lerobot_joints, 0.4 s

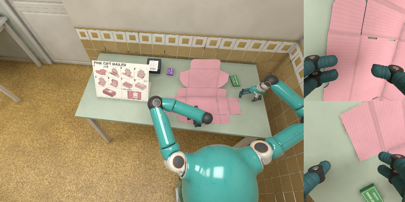R joints 102 100 -53 106 107 -91 -27, 499 -356 113, 12 11 -99, 45 88 16, 74, tips 0 -46 145, 12 45 146, -12 45 146. L joints 139 49 -84 134 80 -90 -64, 419 27 68, 48 1 -88, 88 -1 48, 46, tips 0 32 129, 12 -31 131, -12 -30 131. Torso joints 313. Base. Camera -78 342 1174, 51 -2 -86, -9 -100 -3
{"right_j1.pos": 102.3, "right_j2.pos": 99.8, "right_j3.pos": -52.5, "right_j4.pos": 106.3, "right_j5.pos": 106.9, "right_j6.pos": -91.2, "right_j7.pos": -26.5, "right_grip.pos": 59, "right_thumb_x.pos": 0.0, "right_thumb_y.pos": -46.5, "right_thumb_z.pos": 145.5, "right_index_x.pos": 11.5, "right_index_y.pos": 45.0, "right_index_z.pos": 146.3, "right_middle_x.pos": -11.5, "right_middle_y.pos": 45.1, "right_middle_z.pos": 146.3, "left_j1.pos": 138.7, "left_j2.pos": 48.8, "left_j3.pos": -83.9, "left_j4.pos": 134.5, "left_j5.pos": 79.7, "left_j6.pos": -89.6, "left_j7.pos": -63.8, "left_grip.pos": 36, "left_thumb_x.pos": 0.0, "left_thumb_y.pos": 32.4, "left_thumb_z.pos": 129.3, "left_index_x.pos": 11.5, "left_index_y.pos": -31.0, "left_index_z.pos": 130.8, "left_middle_x.pos": -11.5, "left_middle_y.pos": -30.4, "left_middle_z.pos": 130.7, "t1.pos": 313.3, "forward.pos": 0.0, "left.pos": 0.0, "turn_left.pos": 0.0}

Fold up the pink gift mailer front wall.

{"right_j1.pos": 102.3, "right_j2.pos": 99.3, "right_j3.pos": -52.6, "right_j4.pos": 105.8, "right_j5.pos": 106.6, "right_j6.pos": -91.2, "right_j7.pos": -26.7, "right_grip.pos": 59, "right_thumb_x.pos": 0.0, "right_thumb_y.pos": -46.2, "right_thumb_z.pos": 145.5, "right_index_x.pos": 11.5, "right_index_y.pos": 45.4, "right_index_z.pos": 146.3, "right_middle_x.pos": -11.5, "right_middle_y.pos": 45.4, "right_middle_z.pos": 146.3, "left_j1.pos": 138.4, "left_j2.pos": 48.8, "left_j3.pos": -84.0, "left_j4.pos": 134.2, "left_j5.pos": 79.2, "left_j6.pos": -89.3, "left_j7.pos": -64.1, "left_grip.pos": 36, "left_thumb_x.pos": 0.0, "left_thumb_y.pos": 32.3, "left_thumb_z.pos": 129.3, "left_index_x.pos": 11.5, "left_index_y.pos": -31.1, "left_index_z.pos": 131.0, "left_middle_x.pos": -11.5, "left_middle_y.pos": -30.7, "left_middle_z.pos": 130.8, "t1.pos": 313.3, "forward.pos": -89.0, "left.pos": 20.4, "turn_left.pos": -6.4}
